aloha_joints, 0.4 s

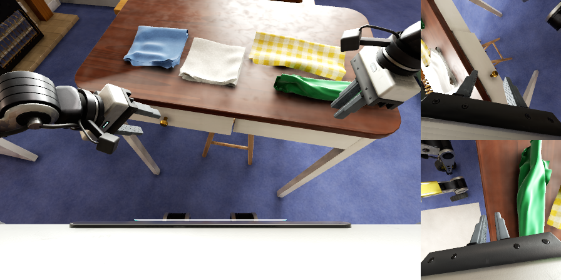R joints 89 75 -95 121 93 -80 -40, 359 -280 852, 0 14 -99, 100 -8 -1, 18. L joints 40 71 -63 137 -124 52 93, 352 151 809, 36 -47 -81, -34 74 -58, 56. Torso joints 332. Base. Head 0 62. Camera 104 0 1186, 47 0 -88, 0 -100 0
[0.697, 1.231, -1.100, 2.390, -2.161, 0.900, 1.631, 0.51, 1.559, 1.303, -1.653, 2.113, 1.619, -1.394, -0.692, 0.16, 0.332, 0.000, 0.000, 0.000, 0.000, 1.081]

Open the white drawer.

[0.351, 1.382, -1.097, 2.284, -2.708, 0.281, 1.663, 0.51, 1.559, 1.303, -1.654, 2.114, 1.618, -1.394, -0.691, 0.16, 0.332, 0.000, 0.000, 0.000, 0.000, 1.080]
